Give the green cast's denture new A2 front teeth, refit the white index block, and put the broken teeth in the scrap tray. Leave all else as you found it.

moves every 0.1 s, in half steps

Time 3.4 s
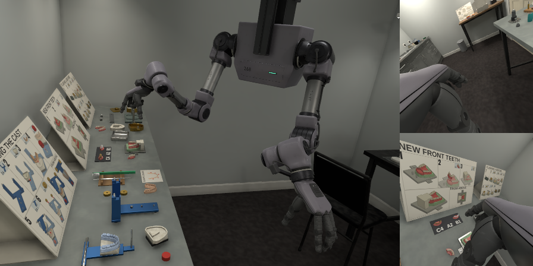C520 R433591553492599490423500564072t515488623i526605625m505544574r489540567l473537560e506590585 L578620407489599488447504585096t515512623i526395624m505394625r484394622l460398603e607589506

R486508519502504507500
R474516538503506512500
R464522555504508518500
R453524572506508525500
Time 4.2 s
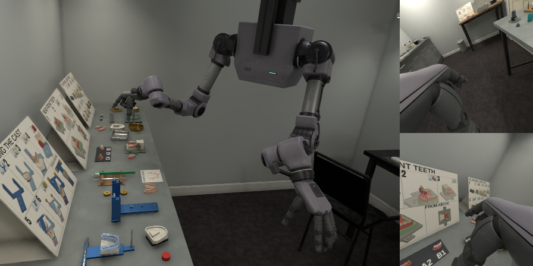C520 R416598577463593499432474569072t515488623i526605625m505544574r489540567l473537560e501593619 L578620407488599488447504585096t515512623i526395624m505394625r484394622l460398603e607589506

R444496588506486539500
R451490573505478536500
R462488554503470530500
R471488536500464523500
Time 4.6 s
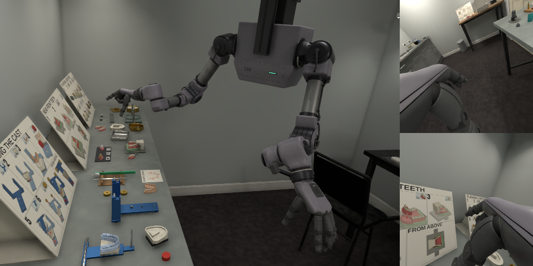C520 R402596596438578494433451556072t515488623i526605625m505544574r489540567l473537560e496580651 L578620407488599488447504585096t515512623i526395624m505394625r484394622l460398603e607589506

R484494515498460513500
R496504499496458505500
R508512486496458495500
R518520479497460488500
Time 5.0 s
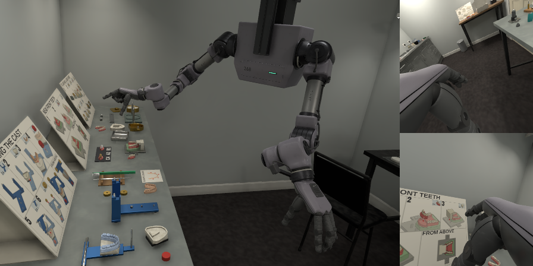C520 R401596596439575473421449535072t515488623i526605625m505544574r489540567l473537560e488558670 L578620407488599488447504585096t515512623i526395624m505394625r484394622l460398603e607589506

R527528478498464483500
R532532477497468480500
R534532478498474479500
R532528481499480482500
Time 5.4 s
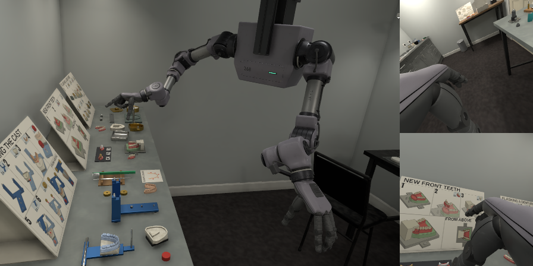C520 R409603590458581460409461516072t515488623i526605625m505544574r489540567l473537560e478540674 L578620407488599488447504585096t515512623i526395624m505394625r484394622l460398603e607589506

R525524486499486484500
R517516490501490488500
R508508496
hold
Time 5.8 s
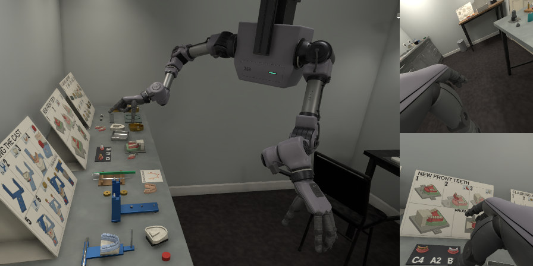C520 R413607588468584457406468509072t515488623i526605625m505544574r489540567l473537560e475534673 L578620407488599488447504585096t515512623i526395624m505394625r484394622l460398603e607589506

hold
hold
hold
hold
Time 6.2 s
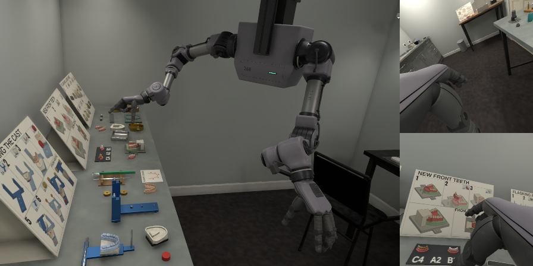C520 R413607588468584457406468509072t515488623i526605625m505544574r489540567l473537560e475534673 L578620407489599488447504585096t515512623i526395624m505394625r484394622l460398603e607589506

R505512506502500494500t500502501i500498501
R509526512504498491500t500505501i499495501
R512532514506498489500t500508501i499492501
R515534514506498489500t500510501i499490500
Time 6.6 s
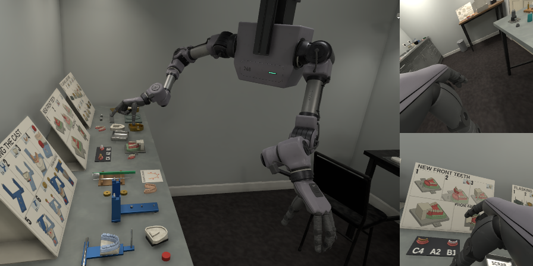C520 R415611590473587459404473507065t515491624i525600626m505544574r489540567l473537560e478538675 L578620407489599488447504585096t515512623i526395624m505394625r484394622l460398603e607589506

R515532514504496488500t500512501i499490500
R514530511504496488500i499490496
R517530510504496488500i499490491
R521532508502496487500t500501496i500490487
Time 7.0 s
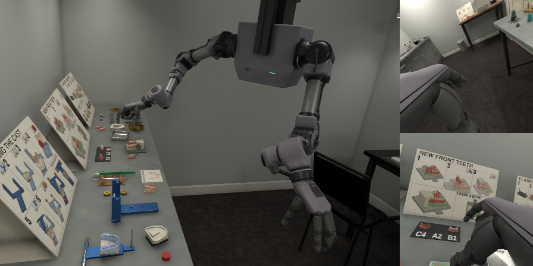C520 R419618593482590461402482504045t515504625i524585622m505544574r489540567l473537560e483542676 L578620407489599488447504585096t515512623i526395624m505394625r484394622l460398603e607589506

R520532507501494488500t500505492i500496492
R519530504501494488500t500508488i500496493
R522532504501494488500t500509486
R523530502500492490500t500508498i499493497m500500499r500500499l500500499
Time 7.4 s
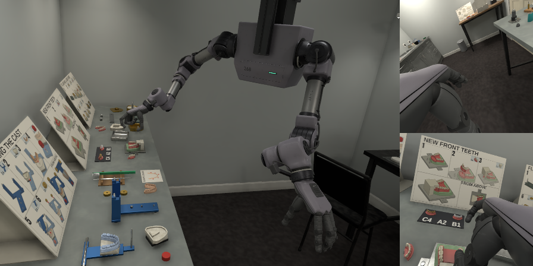C520 R423625594492592461400491499034t515512614i524578611m505544574r489540567l473537560e488548677 L578620407489599488447504585096t515512623i526395624m505394625r484394622l460398603e607589506

R524528501498492489500t500498501i500499499m500499500l500501500
R526528499496492489500t500501497m500499500
R527526498494492491500t500500495m500500501
R528526496494492491500
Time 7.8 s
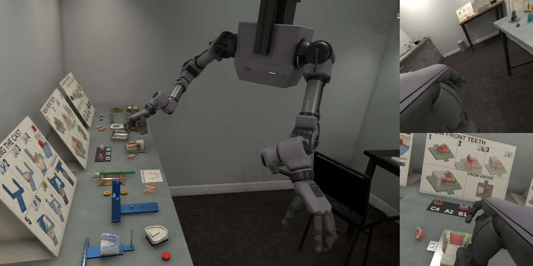C520 R428631594500591459400497494031t516514612i524577610m505543574r489540566l473538560e494553678 L578620407489599488447504585096t515512623i526395624m505394625r484394622l460398603e607589506

R525524494496492492500t500500498l500499500
R522520494495492494500t500500499
R512512497
R504504501
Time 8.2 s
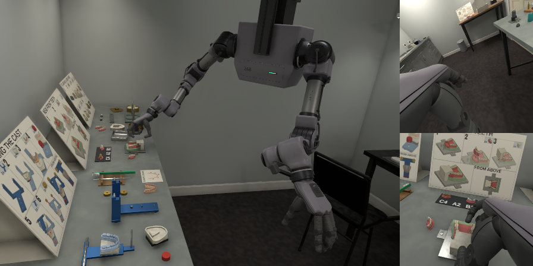C520 R434636593507589456401502488030t516515609i524577610m505543575r489540566l473537560e498557677 L578620407489599488447504585096t515512623i526395624m505394625r484394622l460398603e607589506

hold
hold
hold
R503514500500500497500
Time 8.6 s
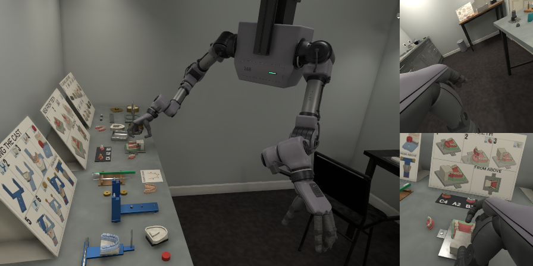C520 R434636593508589456401502488030t516515609i524577610m505543575r489540566l473537560e498557677 L578620407489599488447504585096t515512623i526395624m505394625r484394622l460398603e607589506

R504526498
R504530498501500498500
R503526500
R500514500
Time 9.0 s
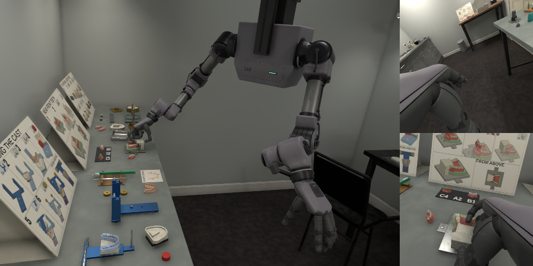C520 R435642593509590456401504488030t516515609i524577610m505543575r489540566l473537560e503565674 L578620407489599488447504585096t515512623i526395624m505394625r484394622l460398603e607589506

hold
hold
R500500500t500502500i500499500
Rt500505500i500496500
hold
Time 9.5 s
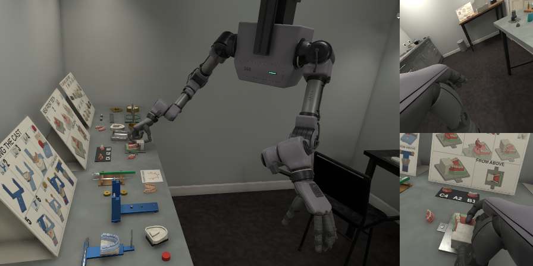C520 R435642593509590456401504488026t516518609i523575610m505543575r489540566l473537560e504565674 L578620407489599488447504585096t515512623i526395624m505394625r484394622l460398603e607589506

Rt500504500i500495500
Rt500504500i500495500
Rt500504500i500495500
Ri500495500
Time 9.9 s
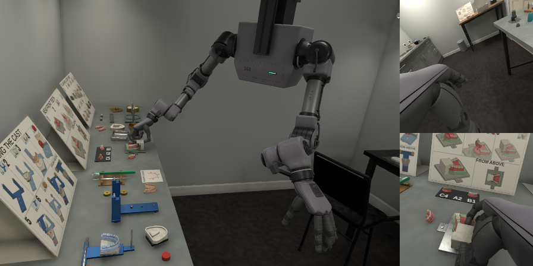C520 R435642593509590456401504488020t516522609i523570610m505543575r489540566l473537560e504565674 L578620407489599488447504585096t515512623i526395624m505394625r484394622l460398603e607589506

Rt500499499i500498499m500500499
Rt500502499i500496498m500500498r500500499l500500499
Rt501506498i500493497m500500497r500500497l500500497
R500498500t501508498i500493497m500500497
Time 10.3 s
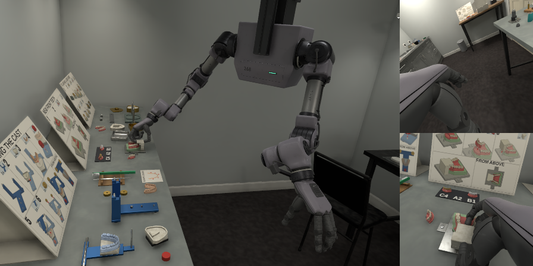C520 R435642593509590456401504488019t515522608i523568609m505544572r489540564l473537558e504565674 L578620407489599488447504585096t515512623i526395624m505394625r484394622l460398603e607589506

R500488500t501508498i500492497m500500497r500500497
R501474498t501509498m500500497r500500497l500500498
R505464494i499492497m500500497l500500498
R512464484m500500497r500500497l500500498
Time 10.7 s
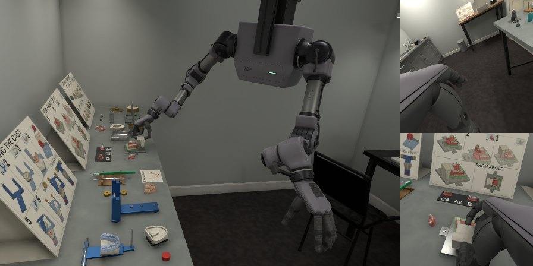C520 R436636592508590457401504488018t515523608i523568609m505544569r489540561l473537555e500560676 L578620407488599488447504585096t515512623i526395624m505394625r484394622l460398603e607589506

R528472459m500500497r500501497l500500498
R545484436
R555500426m500500497r500501498l500501498
R555510424
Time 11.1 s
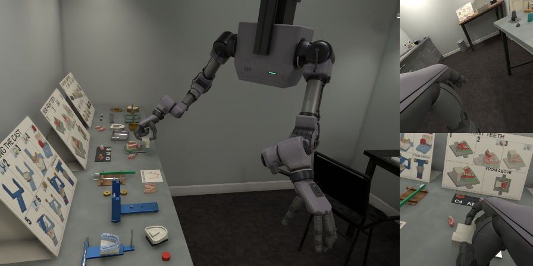C520 R445634578508590456401504488018t515523609i523568609m505544565r488541557l473538553e510572671 L578620407489599488447504585096t515512623i526395624m505394625r484394622l460398603e607589506

R545530436
R531546456m500501498r500501499l500501499
R517546478
R505532494
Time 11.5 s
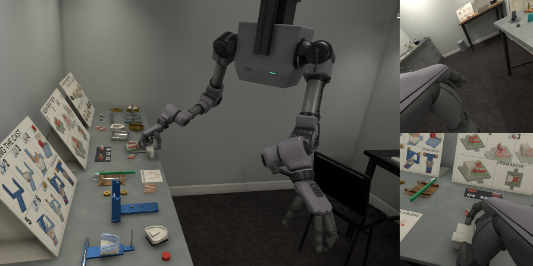C520 R451642570509590457401504488018t515523609i523568609m505545563r488542556l473539552e526587655 L578620407489599488447504585096t515512623i526395624m505394625r484394622l460398603e607589506

R500518500r500501499l500501499
hold
hold
hold
Rt501506498i499494498
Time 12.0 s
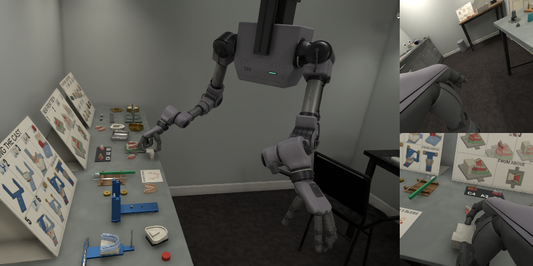C520 R451644570509590456401504488018t515523609i523568609m505545563r488543556l472540551e527587654 L578620407489599488447504585096t515512623i526395624m505394625r484394622l460398603e607589506

Rt501502499i500498499
Rt500499500i500501500
hold
Rt500499500
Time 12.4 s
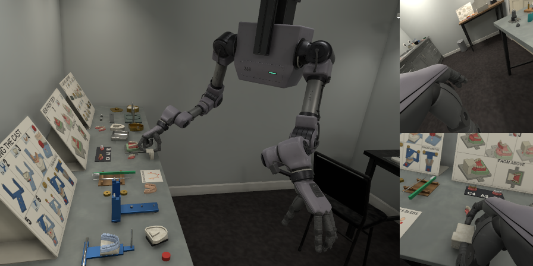C520 R451644570509590456401504488021t515522609i523570610m505545563r488543556l472540551e527587654 L578620407489599488447504585096t515512623i526395624m505394625r484394622l460398603e607589506

Rt500499500i500501500
Rt500496500i500503500
Rt500494500i500506499m500499503r500499503l500499502
Rt500496500i500505500m500499507r500499505l500499504
Ri500503500m500498507r500499505l500499505
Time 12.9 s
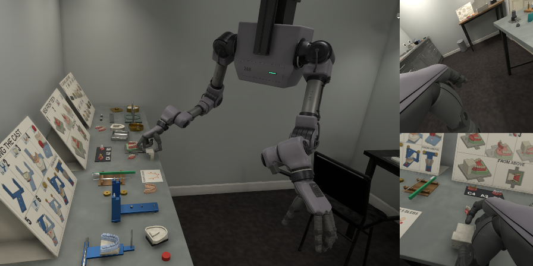C520 R451644570509590456401504488027t515517609i523574609m505544564r488542557l472539552e527587654 L578620407489599488447504585096t515512623i526395624m505394625r484394622l460398603e607589506

R500498500t501501500m500500506r500499505l500499505
R500482500m500500505r500499505l500499504
R498462503502500501500r500499504l500499503
R482452517510502503500r500499503
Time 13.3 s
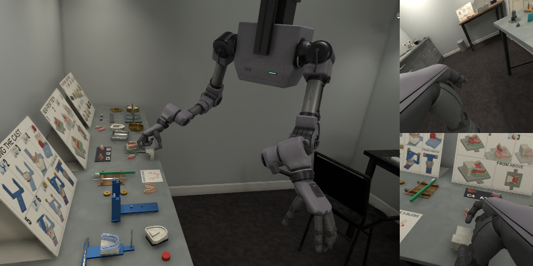C520 R451640570508590457401503488027t516517609i524576609m505543573r489541564l473538558e525586656 L578620407489599488447504585096t515512623i526395624m505394625r484394622l460398603e607589506

R466454535520506503500l500500501
R450470550534508505500
R440492560541508508500
R438502563543510510500
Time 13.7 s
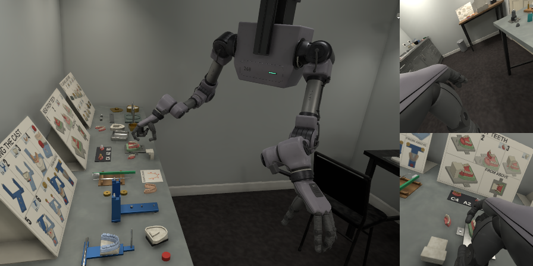C520 R441634581503597478400501494027t516517609i524576609m505543574r489540566l473538559e514582660 L578620407488599488447504585096t515512623i526395624m505394625r484394622l460398603e607589506

R442508561538510509500
R459522544528508506500
R479532522516504505500
R495526506
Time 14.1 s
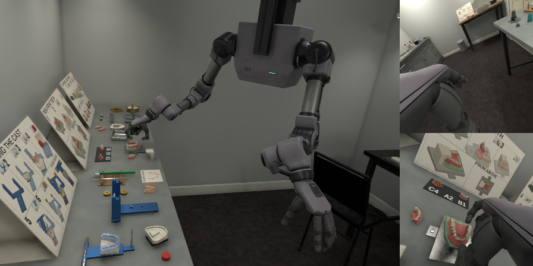C520 R432638592497600498400497499027t516517609i524576609m505543574r489540566l473538559e510583657 L578620407488599488447504585096t515512623i526395624m505394625r484394622l460398603e607589506

hold
R499502502
hold
R500502500t500503500i500498500
